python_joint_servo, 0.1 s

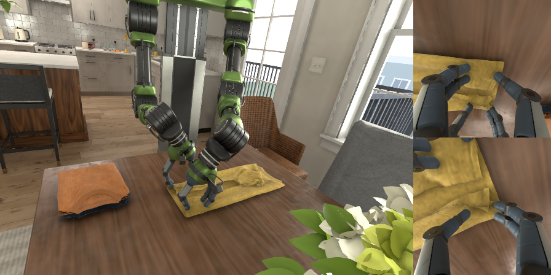R joints -7 13 94 39 -92 104, 570 -93 32, 11 1 -99, -5 -100 -1, 42, tips 0 -30 146, 12 29 147, -12 29 146. L joints -19 45 44 36 -72 119, 677 -59 33, -9 -1 -100, 25 -97 -1, 41, tips 0 30 146, 12 -29 146, -12 -29 147. Torso joints 553. Base. Camera 1158 -210 465, -87 28 -39, 26 96 12
right.servo_j([-0.122, 0.235, 1.645, 0.679, -1.613, 1.820])
right.gripper.move(0.042)
right.move_thumb(0.000, -0.030, 0.146)
right.move_index(0.012, 0.029, 0.147)
right.move_middle(-0.012, 0.029, 0.146)
left.servo_j([-0.337, 0.777, 0.775, 0.634, -1.251, 2.083])
left.gripper.move(0.041)
left.move_thumb(0.000, 0.030, 0.146)
left.move_index(0.012, -0.029, 0.146)
left.move_middle(-0.012, -0.029, 0.147)
torso.move(0.553)
base.move(0.000, 0.000, 0.000)

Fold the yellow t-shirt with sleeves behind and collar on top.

right.servo_j([-0.131, 0.232, 1.629, 0.661, -1.595, 1.811])
left.servo_j([-0.337, 0.782, 0.740, 0.637, -1.228, 2.066])
left.gripper.move(0.042)
